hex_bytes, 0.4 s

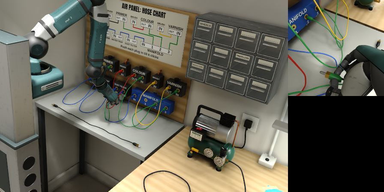R -108 772 1497, -10 79 61, 81 42 -41, 2, tips 18 34 106, 18 57 108, 7 45 63. Camera 897, 4 43 90, 100 -10 0

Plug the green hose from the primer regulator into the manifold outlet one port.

A87B8C89579993299AFEB800800800800800800800800800
